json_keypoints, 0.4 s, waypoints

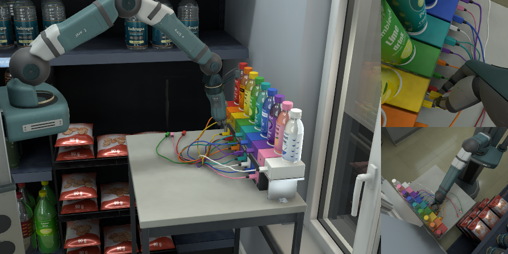R 702 -75 112, 52 44 -73, -41 -63 -67, 2, tips 16 34 125, 16 57 127, 6 45 62. Base. Camera -174 -1384 752, 45 80 -39, 87 -48 1
{"arm": {"points": [639.6, -127.6, 199.7, 706.4, -67.9, 119.1, 697.6, -81.5, 104.7], "thumb": [15.6, 34.2, 125.1], "index": [16.1, 57.1, 126.7], "middle": [6.5, 44.7, 62.3]}, "base": [0.0, 0.0, 0.000]}

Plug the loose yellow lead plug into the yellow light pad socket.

{"arm": {"points": [643.7, -128.7, 200.1, 710.2, -69.6, 118.9, 702.1, -82.1, 105.6], "thumb": [17.2, 50.3, 120.0], "index": [19.0, 40.2, 120.2], "middle": [6.5, 44.7, 62.1]}}
